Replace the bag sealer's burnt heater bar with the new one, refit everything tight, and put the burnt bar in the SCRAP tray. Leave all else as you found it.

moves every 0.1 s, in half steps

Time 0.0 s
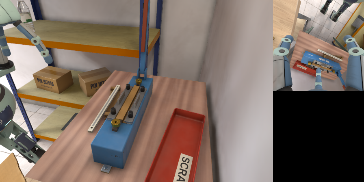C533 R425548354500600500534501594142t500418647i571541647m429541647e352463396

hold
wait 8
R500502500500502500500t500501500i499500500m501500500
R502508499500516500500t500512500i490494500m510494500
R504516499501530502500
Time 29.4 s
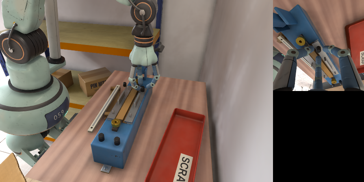C533 R507587391500600500524500403029t500478647i519511646m481511647e439472405

R500514500
hold
hold
Rt500506500i497498501m504498500
R502500499
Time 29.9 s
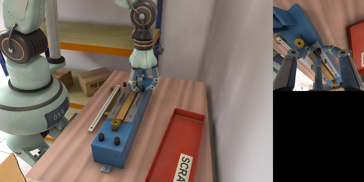C533 R507590391500600500524500403027t500479647i519511646m482511647e440473405

Rt500506500i496498500m505497500
Rt500506500i495497500m505497500
Rt500506500i495497500m505497500
Rt500501500i495497500m505497500
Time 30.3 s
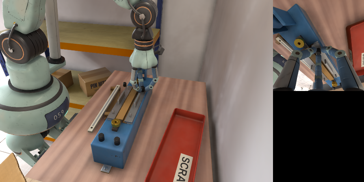C533 R507590392500600500524500403014t500486648i514508647m487508647e440473405

Rt500500499i495497500m501500500
Rt500509496i492496496m508495496
Rt500519491i481489487m520489487
Rt500523488i477487483m524486483
R500500500t500521488
hold
Ri479486484
Rm522485483
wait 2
R500496500
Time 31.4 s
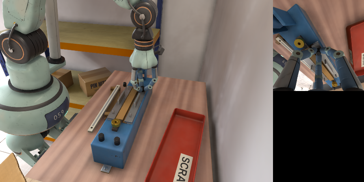C533 R508590392500600500524500403010t500487647i511507647m489507646e440473405

R500492500
R500490500
R500488500t500521488i478485483m523485483
R500486500t500524486i475483480m526483480
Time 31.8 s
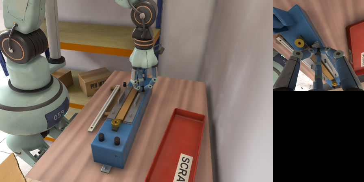C533 R508589391500600500524500403009t500487647i511507646m489506646e439472405

R500488500t500525485i473482478m527483478
Rt500526484i473482477m528482477
hold
Rt500526483i472481476m528482476
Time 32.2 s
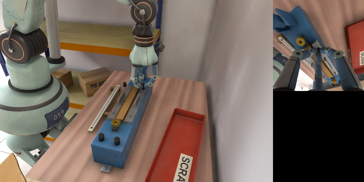C533 R508587391500600500524500403009t500487647i511507646m490506646e439472405

Rt500527483i472481475m529482475
R500500500t500525485i474482478m527483478
R500492500t500522487i477483481m523485482
R503482501t500520489i479485484m521486485
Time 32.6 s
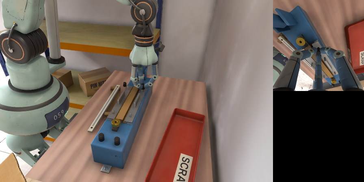C533 R508586391500600500524500403009t500487647i511506646m490506646e438472405

R519478506t500519490i481486486m519487487
R540480512t500518491i482487487m518488488
R564490521t500517491i483487488m517488489
R578508527t500517491i484488488m516489489
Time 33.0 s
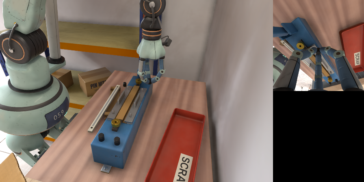C533 R516582394500600500524500403010t500487647i511506646m489506646e442474405

R566544523t500516491i484489489m515489489
R547574514t500516492m515489490
R525590506i484489490
R509590501m514489491
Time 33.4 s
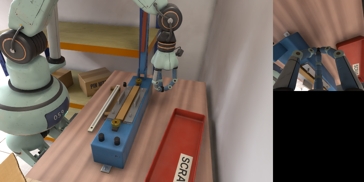C533 R526594397499600500524500403010t500487647i512506646m490506646e456483405

R500574500i485490490
R498556501m513489491
R500538500
R500524500
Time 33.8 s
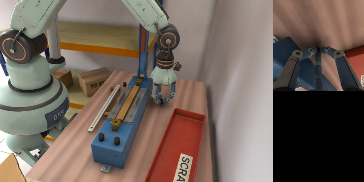C533 R527609398500600500524500403010t500487647i512506646m489506646e462488404

R500512500
hold
hold
Rt500508497i492495496m507494496
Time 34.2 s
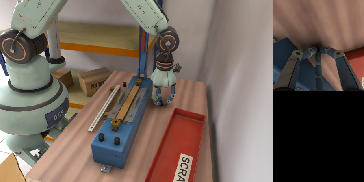C533 R527610398500600500524500403010t500487647i512506646m489506646e463489404

Rt500501500i500500501m501500500
Rt500498500i502501500m498501500
Rt500496500i503502500m497501500
Rt500491499i507504499m492504499
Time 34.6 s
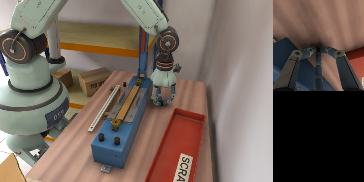C533 R527611398500600500524500403015t500484648i514507647m487507647e463489404

Rt500492499i507505500
Rt500496499i504503500m495503500
hold
Rt500501500m500500501
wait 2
